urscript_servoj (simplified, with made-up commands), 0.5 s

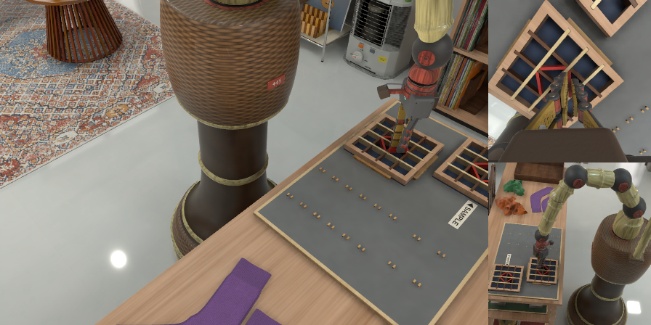R joints -17 37 37 91 1 15 -34, 521 155 59, 0 0 -100, 77 -64 0, 5. Torso joints 394. Base. Camera 918 -680 843, -55 44 -71, 63 78 0
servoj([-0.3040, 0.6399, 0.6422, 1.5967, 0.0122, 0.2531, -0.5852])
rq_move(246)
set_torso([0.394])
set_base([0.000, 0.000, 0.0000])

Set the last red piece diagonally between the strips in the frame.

servoj([-0.3019, 0.6526, 0.6439, 1.5879, 0.0348, 0.2523, -0.6005])
rq_move(255)
set_base([0.000, 0.000, 0.0001])
